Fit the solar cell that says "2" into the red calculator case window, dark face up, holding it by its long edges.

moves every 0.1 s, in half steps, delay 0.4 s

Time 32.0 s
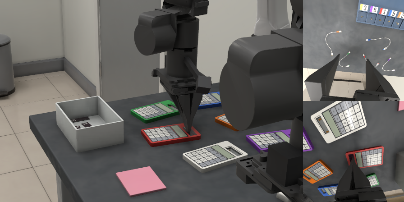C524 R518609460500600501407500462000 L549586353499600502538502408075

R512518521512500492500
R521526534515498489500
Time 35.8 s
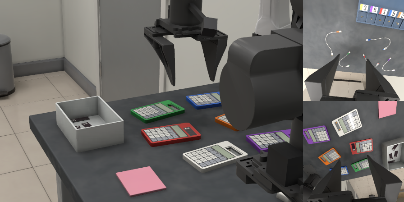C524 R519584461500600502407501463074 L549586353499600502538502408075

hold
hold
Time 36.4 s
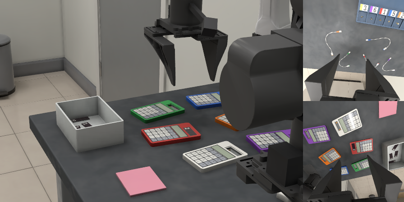C524 R519584462501600502407501463074 L549586353499600502538502408075

done
